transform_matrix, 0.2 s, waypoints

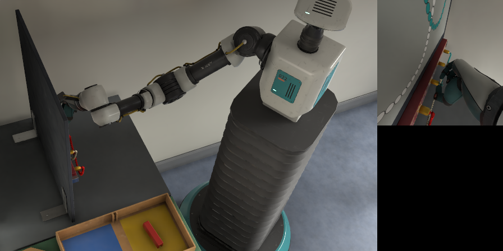R 497 -605 224, 40 -14 -90, -50 -86 -8, 10, tips 16 29 108, 18 62 108, 6 45 63, -10 43 56, -22 42 51. Base. Camera 1317 264 1681, -58 -27 -77, -56 82 13
matrix: 0.768 -0.497 0.404 0.497 -0.483 -0.864 -0.144 -0.605 0.421 -0.084 -0.903 0.224; gripper: 0.010; thumb: 0.016 0.029 0.108; index: 0.018 0.062 0.108; middle: 0.006 0.045 0.063; ring: -0.010 0.043 0.056; little: -0.022 0.042 0.051
base: 0.000 0.000 0.000

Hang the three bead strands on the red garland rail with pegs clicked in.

matrix: 0.736 -0.491 0.466 0.474 -0.463 -0.867 -0.183 -0.594 0.494 -0.082 -0.866 0.241; gripper: 0.015; thumb: 0.016 0.026 0.107; index: 0.017 0.068 0.108; middle: 0.006 0.043 0.071; ring: -0.010 0.041 0.060; little: -0.021 0.040 0.055
